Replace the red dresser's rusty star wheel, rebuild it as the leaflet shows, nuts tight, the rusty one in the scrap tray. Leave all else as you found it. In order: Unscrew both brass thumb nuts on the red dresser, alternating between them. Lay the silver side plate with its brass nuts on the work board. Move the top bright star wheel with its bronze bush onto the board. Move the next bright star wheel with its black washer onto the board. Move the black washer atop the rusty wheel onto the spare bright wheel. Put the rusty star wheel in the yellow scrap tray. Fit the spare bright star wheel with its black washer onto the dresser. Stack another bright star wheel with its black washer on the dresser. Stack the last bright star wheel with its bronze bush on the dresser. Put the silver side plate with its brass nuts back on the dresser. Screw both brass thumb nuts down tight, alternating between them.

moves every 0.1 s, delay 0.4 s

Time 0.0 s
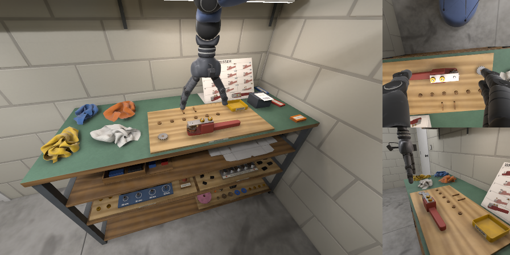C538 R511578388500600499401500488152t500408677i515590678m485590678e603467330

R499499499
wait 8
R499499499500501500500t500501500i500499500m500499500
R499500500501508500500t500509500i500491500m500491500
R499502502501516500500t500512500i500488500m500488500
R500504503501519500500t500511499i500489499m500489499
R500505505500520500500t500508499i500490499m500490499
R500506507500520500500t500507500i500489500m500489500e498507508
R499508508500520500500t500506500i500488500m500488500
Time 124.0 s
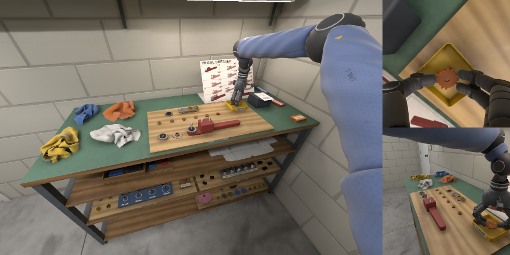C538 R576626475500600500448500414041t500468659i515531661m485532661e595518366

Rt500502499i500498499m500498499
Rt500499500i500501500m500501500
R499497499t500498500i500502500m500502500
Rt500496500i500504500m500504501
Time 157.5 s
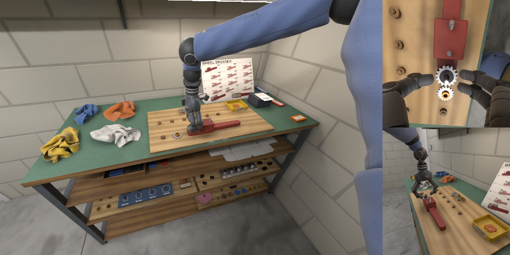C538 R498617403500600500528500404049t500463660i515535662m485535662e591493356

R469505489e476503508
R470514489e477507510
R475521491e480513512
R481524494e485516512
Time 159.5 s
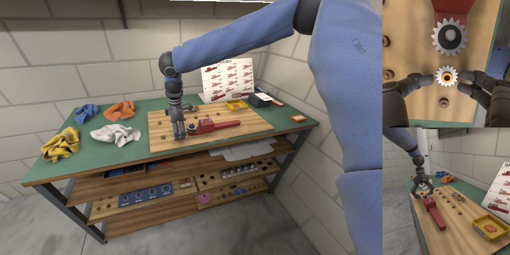C538 R479629398500600500528500404049t500463660i515535662m485535662e575499363

hold
Rm500496499
Rt500504500i500495500m500495500
Rt500502499i500499499m500499499
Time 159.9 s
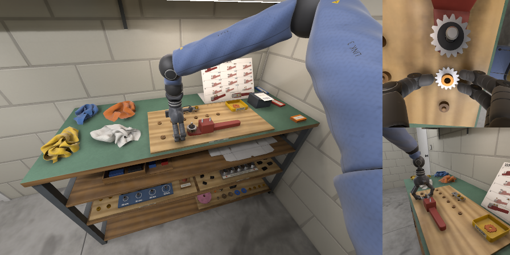C538 R479631398500600500528500404048t500464660i515535661m485534661e575501364

Rt500505498i500497499m500497499
Rt500507497i500495498m500495498
Rt500508497i500494498
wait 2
R500493499
R500486499
R499477498e501487494
R499471498e501484492
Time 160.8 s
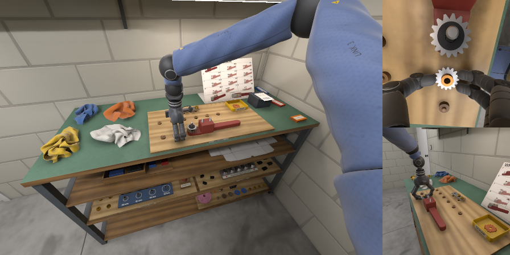C538 R479631398500600500528500404042t500468659i515532660m485532660e575501364

R499466499e502483490
R501467499e503485490
R505470501e506487491
R509475502e509490493
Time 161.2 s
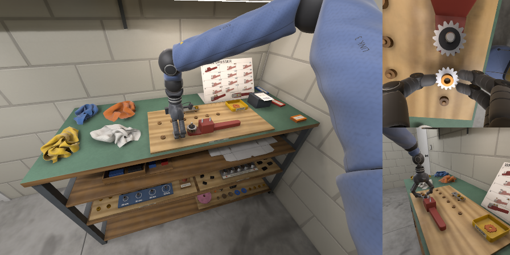C538 R479625397500600500528500404041t500468659i515532660m485532660e576498362

R515482505e513493494
R520488506e516496494
R525493507e519500495
R526497507e520502496
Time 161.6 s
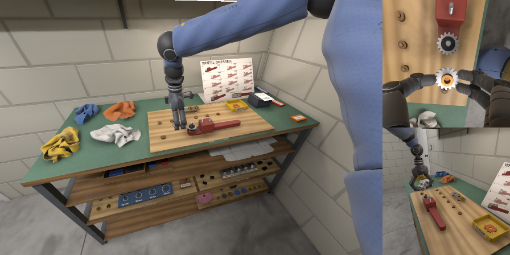C538 R481612398500600500528500404041t500468659i515532660m485532660e578491358

R524499506e518503497
R519501505e513503498
R512502503
R506504501
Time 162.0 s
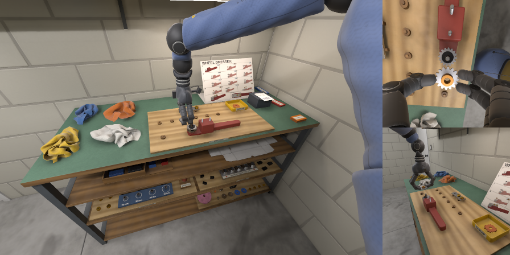C538 R492608402500600500528500404041t500468659i515532660m485532660e587488354

R502505500
R501504499
R500502499
hold
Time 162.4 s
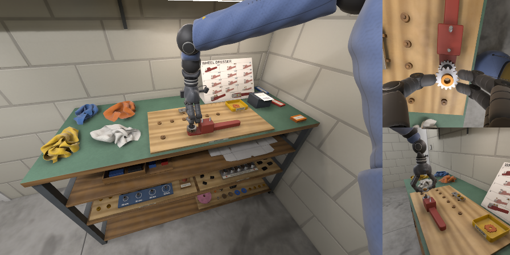C538 R498609403500600500528500404041t500468659i515532660m485532660e591489354

R499499499
hold
hold
R499500499
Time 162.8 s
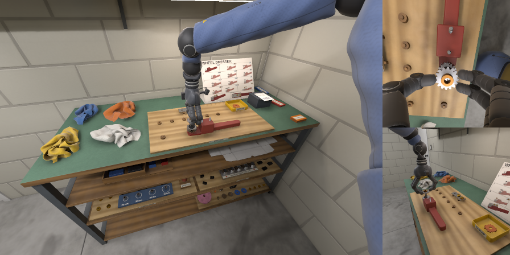C538 R498611404500600500528500404041t500468659i515532660m485532660e591490354

R499502498
R499504498
R499504499
R499503499
R499501499
R499500499
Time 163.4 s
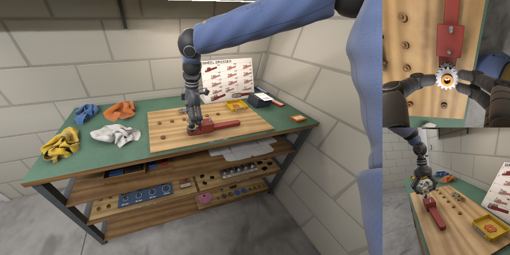C538 R498612404500600500528500404041t500468659i515532660m485532660e591490354

R499500499
R499501499
R499501499
R499501499
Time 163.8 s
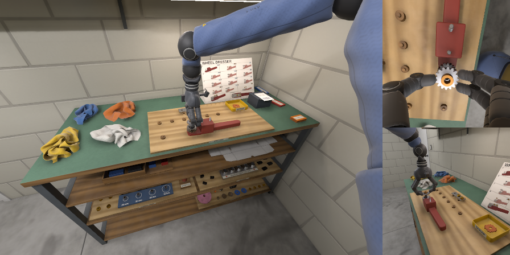C538 R498614403500600500528500404041t500468659i515532660m485532660e591491355

R500502499
R500503499
R499503499
R499504499
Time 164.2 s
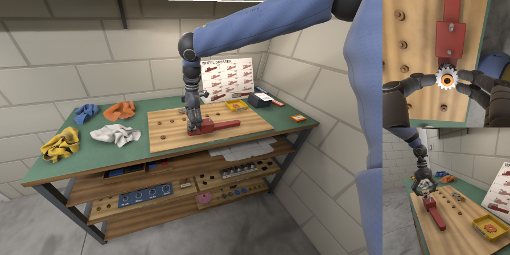C538 R498615404500600500528500404041t500468659i515532660m485532660e591492355

R499504499
R499503499
R499503499
R500503499
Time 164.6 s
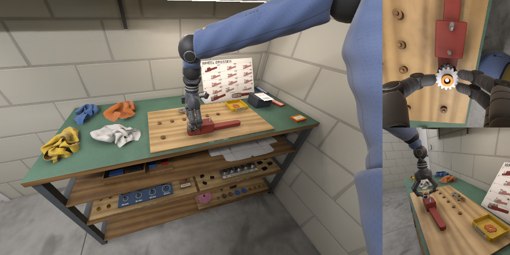C538 R498617404500600500528500404041t500468659i515532660m485532661e591493356

R500502499
R499501499
hold
R499500499
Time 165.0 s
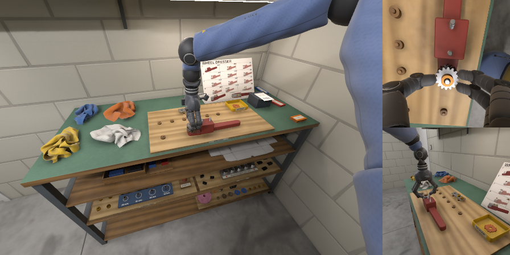C538 R498619404500600500528500404041t500468659i515532660m485532661e591494357

hold
hold
Rt500507498m500494498
Rt500501504i500499503m500501505
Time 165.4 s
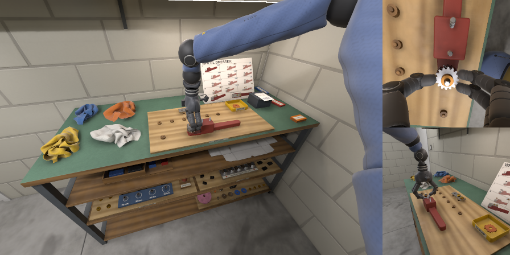C538 R498620404500600500528500404041t500468659i515532660m485532660e591495357

Rt500482516i500521516m500521516
Rt500459520i500545519m500545519
Rt500445512i500554512m500553511
hold
hold
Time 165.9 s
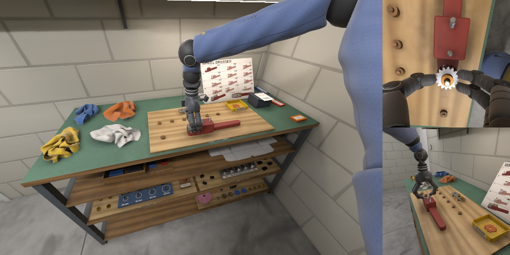C538 R498620404500600500528500404048t500465665i515536666m485537667e591495357

Rt500492498i500505499m500505499
hold
R500497499t500502500i500497500m500497500
R500491499t500504501i500497501m500497501
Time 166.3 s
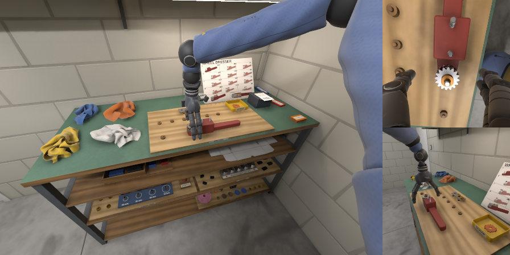C538 R498620403500600500528500404152t500413678i515588679m485587679e591495357

R499484498t500503500i500498500m500498500e500492496
R499477498t500501500i500499500m500499500e499488493
R499473499500502500500t500505501i500495501m500496501e500488493
R499476503500511500500t500501500i500499500m500499500e500494496
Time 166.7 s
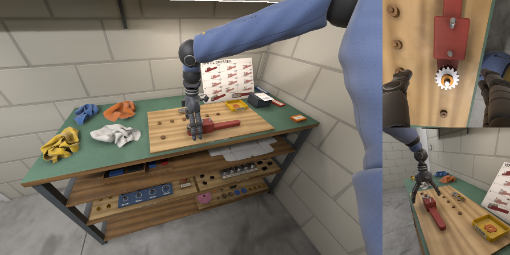C538 R498619403500600500528500404152t500410677i515588678m485588679e591495357

R498480508500521500500t500504501i500497501m500497501e498499500
R497486518500526500500t500497499i500502499m500502499e493505505
R496490529500526500500e488507508
R496495540500526500500m500502499e481511512
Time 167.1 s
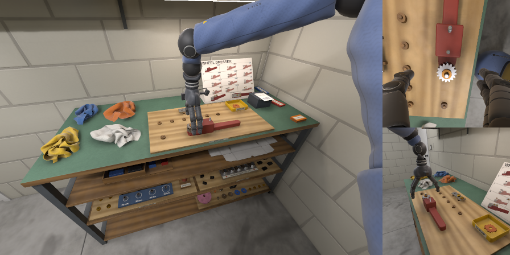C538 R498609404500600500522501402147t500415678i515585679m485585679e591489354

R494499547500526500500e475515515
R494504551500526500500e471519518
R494508552501526500500
R495511551501526499500
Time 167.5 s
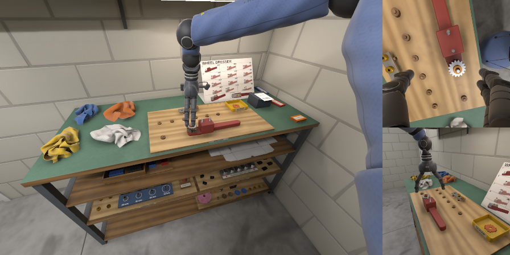C538 R497605414500600500488500401151t500413677i515586678m485586678e589490355

R496513550502527499500
R495513545502526500500e465522515
R496511539502526500500e464515510
R496509531502526499500e469517509
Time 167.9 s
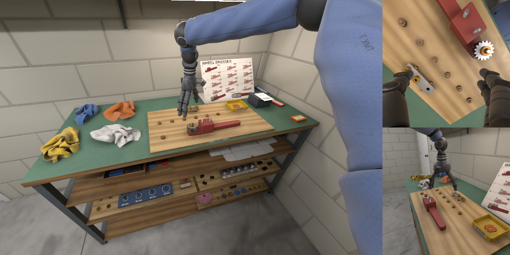C538 R495608436499600499451498413152t500412677i515587678m485587678e577497362

R497509524502526499500e477521510
R499511515501526500500e488522509
R499511506501524500500
R499509501501515500500
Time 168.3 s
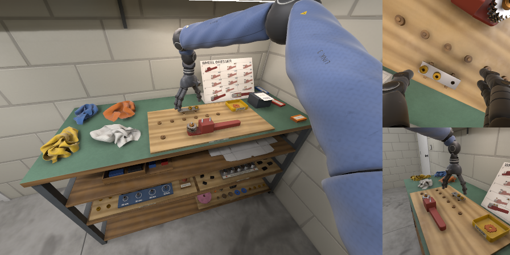C538 R494613454500600499421499438152t500412677i515587678m485587678e563505367

R499504499501505500500
R499502498
hold
R499500499
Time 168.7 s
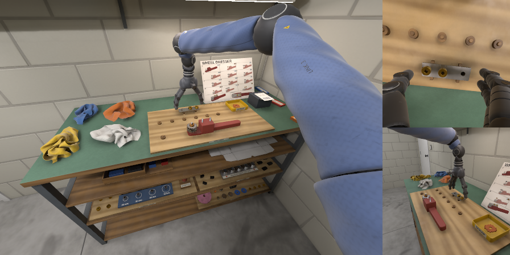C538 R493619460500600499405500470152t500412677i515587678m485587678e557513370

hold
hold
hold
R499503499
